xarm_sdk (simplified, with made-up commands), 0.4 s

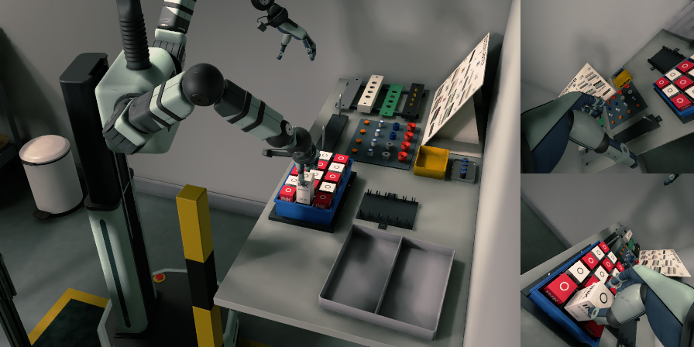R 511 -116 147, 1 1 -100, 28 96 1, 22, tips 13 16 104, 13 63 105, 6 37 53, -8 36 47. L 469 227 344, 0 0 -100, -100 0 0, 81, tips 13 10 103, 18 -89 104, 3 -89 105, -11 -90 102. Base. Camera 543 -1395 1076, -10 81 -58, 99 10 -3
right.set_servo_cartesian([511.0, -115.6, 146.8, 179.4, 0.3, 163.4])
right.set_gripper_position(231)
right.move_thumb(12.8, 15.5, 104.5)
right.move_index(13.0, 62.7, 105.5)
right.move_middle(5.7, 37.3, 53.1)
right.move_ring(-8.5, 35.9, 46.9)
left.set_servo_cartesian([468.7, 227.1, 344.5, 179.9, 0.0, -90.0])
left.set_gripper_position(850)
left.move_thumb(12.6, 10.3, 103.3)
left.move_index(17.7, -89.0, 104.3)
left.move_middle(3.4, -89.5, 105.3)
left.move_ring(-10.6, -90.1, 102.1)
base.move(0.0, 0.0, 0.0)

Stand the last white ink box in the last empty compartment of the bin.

right.set_servo_cartesian([511.3, -115.3, 140.8, 179.4, 0.3, 163.5])
right.set_gripper_position(76)
right.move_thumb(14.6, 31.5, 101.5)
right.move_index(14.5, 47.7, 102.4)
right.move_middle(5.7, 37.3, 53.0)
right.move_ring(-8.5, 36.1, 47.6)
left.set_servo_cartesian([468.8, 227.0, 344.5, 179.9, 0.0, -90.0])
base.move(-0.1, 0.0, 0.0)
